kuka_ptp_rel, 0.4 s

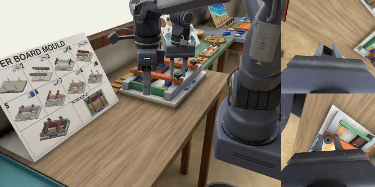R joints -13 33 25 111 -36 57 -65, 373 -34 108, 0 0 -100, 82 57 0, 37. L joints -75 -12 -71 116 -33 73 44, 331 298 192, 0 0 -100, 48 -88 0, 31. Torso joints 449. Base. Camera 5 892 515, 45 -77 -45, -86 -50 0

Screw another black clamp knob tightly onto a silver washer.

R: PTP_REL {A1 6.97, A2 2.22, A3 9.30, A4 -0.14, A5 -5.12, A6 3.27, A7 -40.65}
